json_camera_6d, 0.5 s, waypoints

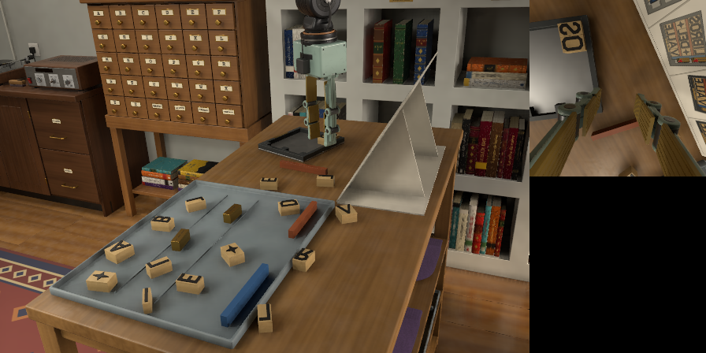R 151 -116 1343, 8 91 42, 51 32 -80, 58. Camera 533, -6 -91 -41
{"arm": {"position": [0.151, -0.116, 1.343], "rotation": [0.856, -0.272, 0.439, 0.511, 0.322, -0.797], "gripper": 0.058}}

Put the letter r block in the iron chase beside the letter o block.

{"arm": {"position": [0.124, -0.061, 1.206], "rotation": [0.975, -0.141, 0.174, 0.216, 0.389, -0.895], "gripper": 0.058}}
